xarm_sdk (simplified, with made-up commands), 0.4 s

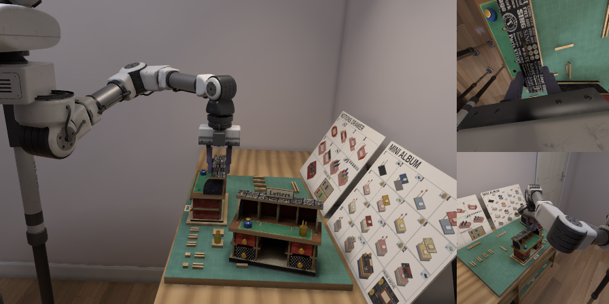R 671 14 171, 0 1 -100, 98 -18 0, 39. Base. Camera 544 -921 506, 15 94 -29, 99 -15 3
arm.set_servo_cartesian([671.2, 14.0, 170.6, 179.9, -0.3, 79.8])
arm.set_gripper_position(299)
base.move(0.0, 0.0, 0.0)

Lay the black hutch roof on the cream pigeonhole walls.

arm.set_servo_cartesian([672.2, 13.5, 170.1, 181.1, 0.7, 80.3])
arm.set_gripper_position(0)
